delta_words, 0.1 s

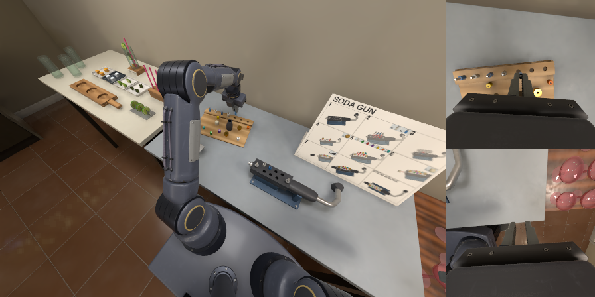R 512 437 -50, 0 100 0, 84 0 -54, 20. L 68 532 641, 16 96 25, 84 -1 -54, 6. Base. Head 33 54. Camera 620, 0 81 58, 100 0 0

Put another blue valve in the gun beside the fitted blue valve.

R right 0 L right 11 up 35 near 28 tipaway 0 close 6 B500500500
